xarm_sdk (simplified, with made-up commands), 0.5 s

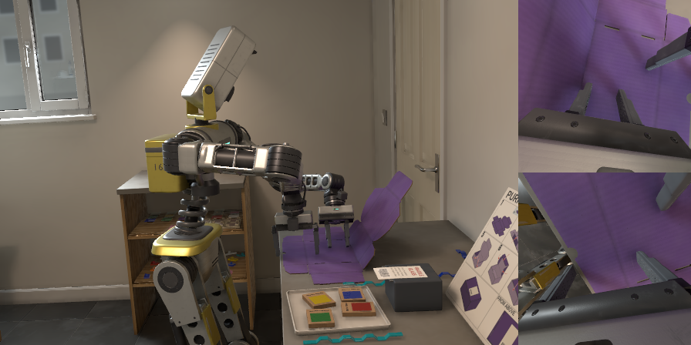R 318 -5 20, 5 0 -100, 100 7 5, 110. L 436 83 18, 11 -53 -84, -98 -20 -1, 45. Base. Camera 614 -1615 565, -24 96 -18, 97 23 -6
right.set_servo_cartesian([318.5, -4.9, 20.1, 176.9, 0.2, 94.1])
right.set_gripper_position(850)
left.set_servo_cartesian([436.1, 83.0, 18.1, -179.6, -33.1, -78.9])
left.set_gripper_position(347)
base.move(0.0, 0.0, 0.0)

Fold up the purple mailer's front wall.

right.set_servo_cartesian([331.2, -2.7, 13.1, 176.9, 0.0, 94.3])
left.set_servo_cartesian([434.1, 83.6, 2.2, -179.9, -32.0, -78.6])
base.move(0.0, 0.1, 0.0)
